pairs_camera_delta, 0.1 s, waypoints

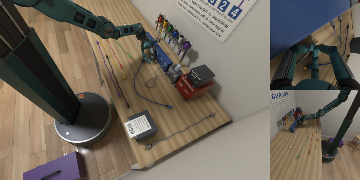R 124 -225 936, 32 91 26, -52 40 -75, 0, tips 0 -10 148, 0 0 144, -10 6 150. Base. Camera 1432, 9 -54 -84

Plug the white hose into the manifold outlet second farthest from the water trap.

position x=-7 y=-30 z=-23 rotation rx=-0.8 ry=-5.7 rz=-4.3 grip=+27 thumb thumb_x=+0 thumb_y=+22 thumb_z=-14 index index_x=-20 index_y=-11 index_z=-18 middle middle_x=+31 middle_y=-18 middle_z=-27 | base forward=+0 left=+0 turn_left=+0.0
